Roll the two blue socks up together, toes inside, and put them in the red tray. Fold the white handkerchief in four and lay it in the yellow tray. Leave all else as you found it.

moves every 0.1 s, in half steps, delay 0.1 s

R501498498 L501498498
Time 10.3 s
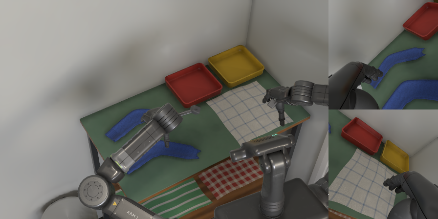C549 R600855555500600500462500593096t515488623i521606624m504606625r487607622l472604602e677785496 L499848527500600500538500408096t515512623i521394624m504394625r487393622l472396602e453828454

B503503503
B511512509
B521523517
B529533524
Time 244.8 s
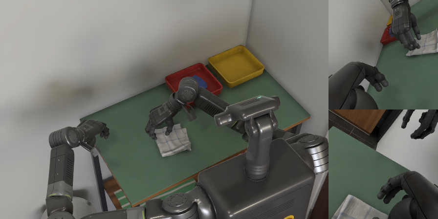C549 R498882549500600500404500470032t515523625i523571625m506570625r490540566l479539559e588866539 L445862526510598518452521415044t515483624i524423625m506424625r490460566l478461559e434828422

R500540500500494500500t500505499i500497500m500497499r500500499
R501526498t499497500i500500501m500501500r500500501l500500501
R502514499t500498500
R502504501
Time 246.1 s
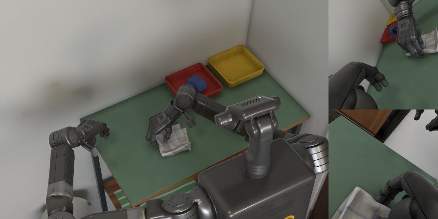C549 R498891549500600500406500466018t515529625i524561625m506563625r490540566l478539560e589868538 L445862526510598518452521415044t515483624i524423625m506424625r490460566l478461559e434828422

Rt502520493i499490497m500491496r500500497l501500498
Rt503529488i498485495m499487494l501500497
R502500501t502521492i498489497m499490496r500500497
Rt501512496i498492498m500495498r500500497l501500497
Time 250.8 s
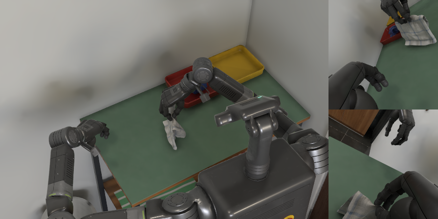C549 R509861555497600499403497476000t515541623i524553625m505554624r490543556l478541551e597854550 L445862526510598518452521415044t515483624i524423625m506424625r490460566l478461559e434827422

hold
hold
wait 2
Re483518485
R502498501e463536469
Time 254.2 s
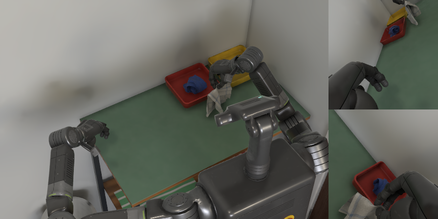C549 R554859593497600502424497565000t515541623i524553625m505554624r490543556l478541551e619865545 L445862526510598518452521415044t515483624i524423625m506424625r490460566l478461559e434828422

R571502557502522501500
R573502560501522498500
R571502559500522500500
R571500557500520500500
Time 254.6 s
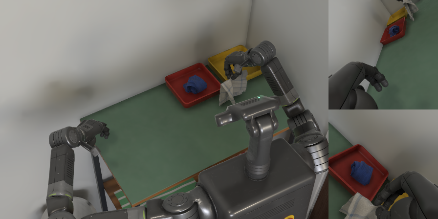C549 R569860606498600503437497577000t515541623i524553625m505554624r490543556l478541551e627863545 L445862526510598518452521415044t515483624i524423625m506424625r490460566l478461559e434828422

R569502557500520500500
R559504556502518501500
R547510556502514501500
R529516554502508499500
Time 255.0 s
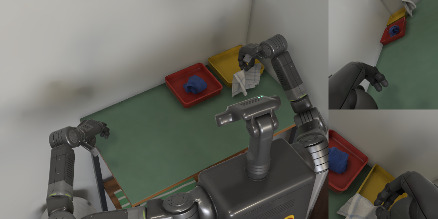C549 R584862620498600503449496586000t515541623i524553625m505554624r490543556l478541551e632860546 L446862526510598518452521415044t515483624i524423625m506424625r490460566l478461559e434828422

R515518552
R505522549502500501500
R499524548504500501500
R493526542
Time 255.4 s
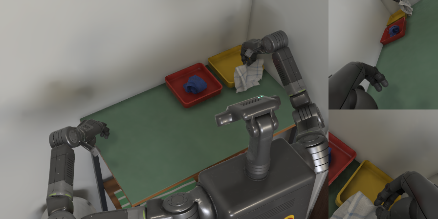C549 R585867631498600504450496586000t515541623i524553625m505554624r490543556l478541551e630857548 L445862526510598518452521415044t515483624i524423625m506424625r490460566l478461559e434828422

R487524538
R484526537 L501498498
R480526534
R481524532
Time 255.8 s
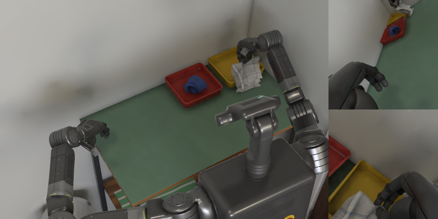C549 R582872639498600504450495586000t515541623i524553625m505554624r490543556l478541551e625855550 L445862526510598518452521415044t515483624i524423625m506424625r490460566l478461559e434828422

R481522532
R483520531
R484518529
R484514529
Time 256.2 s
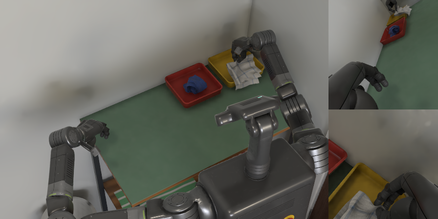C549 R578878646498600504450495586000t515541623i524553625m505554624r490543556l478541551e619852553 L445862526510598518452521415044t515483624i524423625m506424625r490460566l478461559e434828422

R484514527
R487512525
R487510523
R491508518
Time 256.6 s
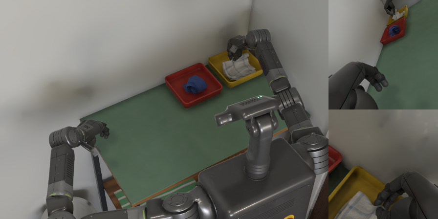C549 R574881652498600504450495586000t515541623i524553625m505554624r490543556l478541551e612846556 L445862526510598518452521415044t515483624i524423625m506424625r490460566l478461559e434828422

R495504509
R499500502
hold
hold
R502502501
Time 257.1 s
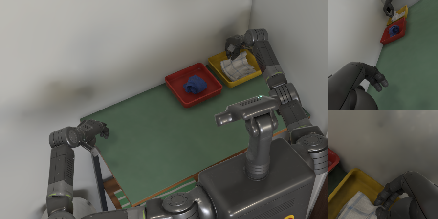C549 R573882654498600505450495586000t515541623i524553625m505554624r490543556l478541551e608841557 L445862526510598518452521415044t515483624i524423625m506424625r490460566l478461559e434828422

R499506502
R497510503
R499514504
R499516504
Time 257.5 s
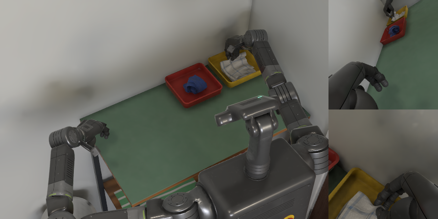C549 R573884655498600505450495586000t515541623i524553625m505554624r490543556l478541551e607840558 L445862526510598518452521415044t515483624i524423625m506424625r490460566l478461559e434828422

R499518502
R499516502498500499500
R500514500
R499508496
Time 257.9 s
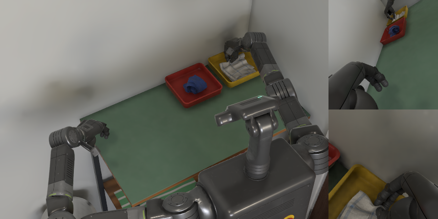C549 R572888656498600504450496586000t515541623i524553625m505554624r490543556l478541551e604835559 L445862526510598518452521415044t515483624i524423625m506424625r490460566l478461559e434828422

R502508494e491484504
Re491478504
hold
R503500497
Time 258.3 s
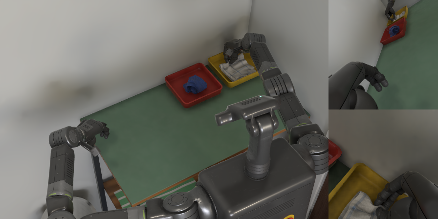C549 R572890656498600504450496586000t515541623i524553625m505554624r490543556l478541551e602830559 L445862526510598518452521415044t515483624i524423625m506424625r490460566l478461559e434827422

hold
Rm500493497e499502502
Rt501507497i498497498m500499498r500499501l501499501e501506502
R503498497t501493500i499509500m501509500r500500504l501498505e504514499
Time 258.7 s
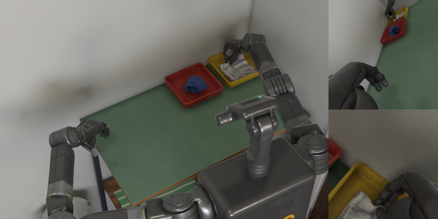C549 R572890656498600504450496586000t515541623i524553625m506554624r490543556l478541551e602831559 L445863526510598518452521415044t515483624i524423625m506424625r490460566l478461559e434827422

R505498497t500483502i500516501m501515501r500498505l501497506e509522498
R505498495t500481503i500516501m501515502r500498508l500499507e509524496
Rt500487501m500509501l500500504e510520494
R502496494i500503500r500499503l500501503
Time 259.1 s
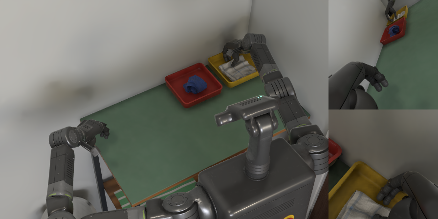C549 R573890655498600504450496586027t515527624i523569626m507568625r490540564l478539558e604835559 L445862526510598518452521415044t515483624i524423625m506424625r490460566l478461559e434828422

Rt500496500m500503500r500500501
R501498496
Rt500499501
R504496495m500502500
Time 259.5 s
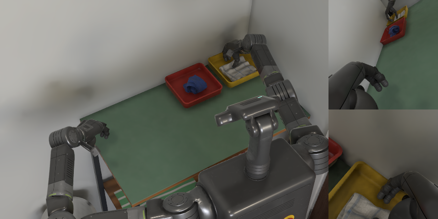C549 R573890655498600504450496586033t515522624i524570626m506570625r490540566l478539560e605838558 L445862526510598518452521415044t515483624i524423625m506424625r490460566l478461559e434828422

hold
R504498495t500501500
R504498495m500499501
Rm500499500
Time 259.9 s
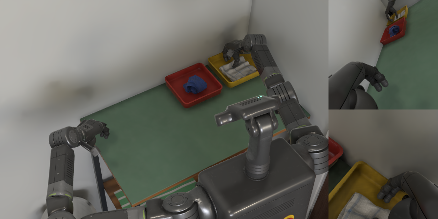C549 R573890654498600504450496586033t515523625i524570626m506572625r490540566l478539560e606840558 L445862526510598518452521415044t515483624i524423625m506424625r490460566l478461559e434828422

R503498497
hold
R503498497
hold
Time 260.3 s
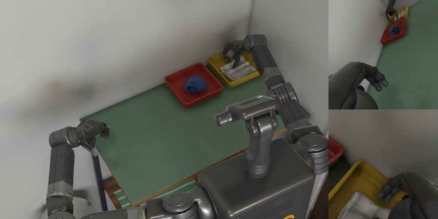C549 R573890654498600504450496586032t515523625i524570626m506571625r490540566l478539560e607841557 L445862526510598518452521415044t515483624i524423625m506424625r490460566l478461559e434828422

hold
R501498496
hold
hold
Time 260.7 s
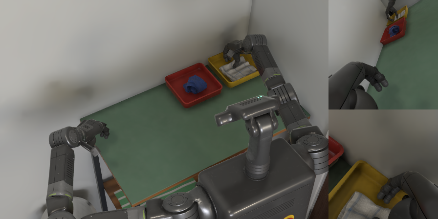C549 R573890654498600504450496586032t515523625i524570626m506571625r490540566l478539560e607841557 L445862526510598518452521415044t515483624i524423625m506424625r490460566l478461559e434828422

R502492499
R503486497
R504476493
R510468488
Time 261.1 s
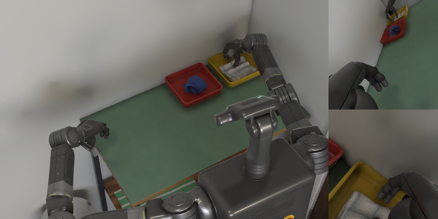C549 R573888654498600504450496586032t515523625i524570626m506571625r490540566l478539560e607841557 L445862526510598518452521415044t515483624i524423625m506424625r490460566l478461559e434828422

R517462482
R524462473
R528462466
R529466464
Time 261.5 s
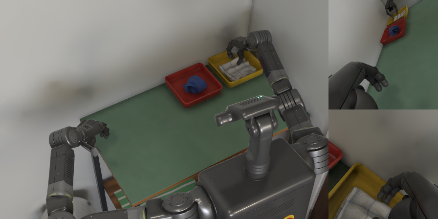C549 R577881650498600504450496586032t515523625i524570626m506571625r490540566l478539560e614847555 L445862526510598518452521415044t515483624i524423625m506424625r490460566l478461559e434828422

R522474473498500499500
R514484481
R507490489
hold
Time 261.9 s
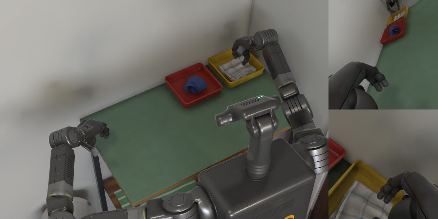C549 R581876644499600503450496587032t515523625i524570626m506571625r490540566l478539560e620851553 L445862526510598518452521415044t515483624i524423625m506424625r490460566l478461559e434828422

hold
hold
R495488495
R489476489
R477462477501498502500
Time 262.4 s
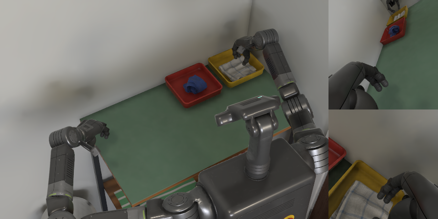C549 R581875644499600503450497586032t515523625i524570626m506571625r490540566l478539560e620852553 L445862526510598518452521415044t515483624i524423625m506424625r490460566l478461559e434828422

R465452468503496503500
R453454458503494503500
R447458452503494503500
R445464450504494501500
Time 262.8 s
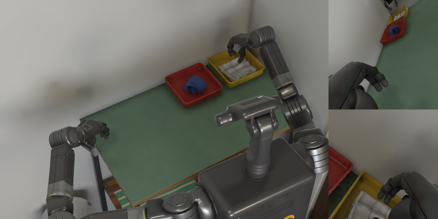C549 R573867638497600505448494585032t515523625i524570626m506571625r490540566l478539560e620853553 L445862526510598518452521415044t515483624i524423625m506424625r490460566l478461559e434828422

R449470453502496501500
R461480462501496502500
R475486477
R491492489
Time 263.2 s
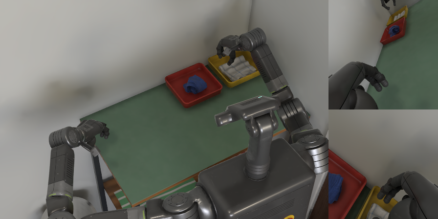C549 R562860628496600508445491583032t515523625i524570626m506571625r490540566l478539560e617855551 L445862526510598518452521415044t515483624i524423625m506424625r490460566l478461559e434828422

hold
R502498499
hold
hold
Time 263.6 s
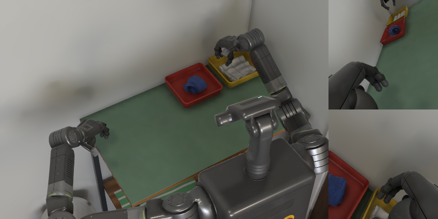C549 R561860627495600507445491583032t515523625i524570626m506571625r490540566l478539560e616856551 L445862526510598518452521415044t515483624i524423625m506424625r490460566l478461559e434828422

hold
hold
hold
hold
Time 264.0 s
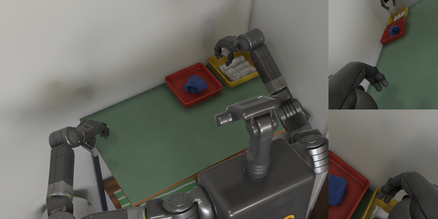C549 R561860627495600507445491583032t515523625i524570626m506571625r490540566l478539560e616856551 L445862526510598518452521415044t515483624i524423625m506424625r490460566l478461559e434828422

hold
hold
hold
hold
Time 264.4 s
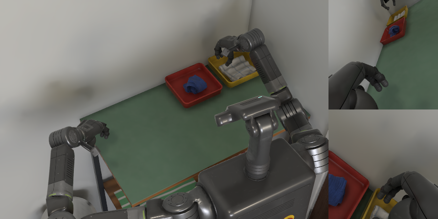C549 R561860627495600507445491583032t515523625i524570626m506571625r490540566l478539560e616856551 L445862526510598518452521415044t515483624i524423625m506424625r490460566l478461559e434828422

done
